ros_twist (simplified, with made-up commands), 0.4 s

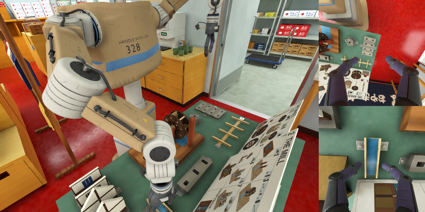R 411 -388 36, 0 0 -100, 25 97 0, 49, tips 0 -33 146, 0 32 146. L 320 308 362, 0 0 -100, 0 100 0, 66, tips 0 42 146, 0 -41 146. Base. Camera 544 -589 597, -45 71 -55, 86 51 -4

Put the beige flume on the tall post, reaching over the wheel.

right_twist: {linear: {x: 0.001, y: 0.000, z: -0.004}, angular: {x: 0.00, y: 0.00, z: 0.00}}
right_gripper: {position: 0.035}
right_thumb: {thumb_x: 0.000, thumb_y: 0.010, thumb_z: 0.000}
right_index: {index_x: 0.000, index_y: -0.008, index_z: 0.000}
left_twist: {linear: {x: 0.000, y: 0.000, z: 0.000}, angular: {x: 0.00, y: 0.00, z: 0.00}}
left_gripper: {position: 0.066}
left_thumb: {thumb_x: 0.000, thumb_y: 0.000, thumb_z: 0.000}
left_index: {index_x: 0.000, index_y: 0.000, index_z: 0.000}
cmd_vel: {linear: {x: 0.000, y: 0.000}, angular: {z: 0.000}}
